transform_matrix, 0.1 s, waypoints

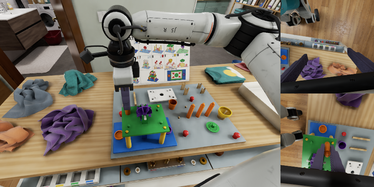R 440 -113 189, 0 0 -100, 96 -29 0, 17. L 329 329 355, 0 0 -100, 0 100 0, 128. Base. Head -24 43. Camera 144 -34 520, 67 -30 -68, -41 -91 0
right matrix: 0.293 0.956 0.004 0.440 0.956 -0.293 0.001 -0.113 0.002 0.003 -1.000 0.189; gripper: 0.017
left matrix: -1.000 0.000 0.002 0.329 0.000 1.000 0.000 0.329 -0.002 0.000 -1.000 0.355; gripper: 0.128
base: 0.000 0.000 0.000
head: -0.421 0.750

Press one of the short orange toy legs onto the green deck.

right matrix: 0.294 0.956 0.006 0.440 0.956 -0.293 -0.003 -0.113 -0.001 0.007 -1.000 0.188; gripper: 0.030
left matrix: -1.000 0.000 0.000 0.330 0.000 1.000 0.000 0.329 0.000 0.000 -1.000 0.355
head: -0.424 0.750
